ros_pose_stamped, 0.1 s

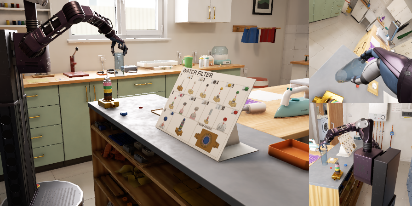R 529 -17 297, -1 -1 -100, 96 28 -1, 51, tips 12 8 104, 20 72 105, 5 71 105, -8 35 48, -18 34 43. Base. Camera 447 -1765 419, 16 96 -24, 99 -17 -1
pose: {position: {x: 0.5285, y: -0.0174, z: 0.2970}, orientation: {x: -0.598, y: -0.802, z: 0.005, w: 0.002}}
gripper: {position: 0.0508}
thumb: {thumb_x: 0.0122, thumb_y: 0.0082, thumb_z: 0.1045}
index: {index_x: 0.0201, index_y: 0.0718, index_z: 0.1053}
middle: {middle_x: 0.0051, middle_y: 0.0715, middle_z: 0.1051}
ring: {ring_x: -0.0083, ring_y: 0.0347, ring_z: 0.0478}
little: {little_x: -0.0182, little_y: 0.0342, little_z: 0.0432}
base: {forward: 0.0000, left: 0.0000, turn_left: 0.000}

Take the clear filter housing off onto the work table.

pose: {position: {x: 0.5488, y: 0.0075, z: 0.2488}, orientation: {x: -0.627, y: -0.779, z: -0.001, w: 0.001}}
gripper: {position: 0.0360}
thumb: {thumb_x: 0.0143, thumb_y: 0.0308, thumb_z: 0.1014}
index: {index_x: 0.0190, index_y: 0.0596, index_z: 0.1047}
middle: {middle_x: 0.0051, middle_y: 0.0614, middle_z: 0.1039}
ring: {ring_x: -0.0084, ring_y: 0.0343, ring_z: 0.0483}
little: {little_x: -0.0179, little_y: 0.0343, little_z: 0.0432}
base: {forward: 0.0001, left: -0.0001, turn_left: 0.000}
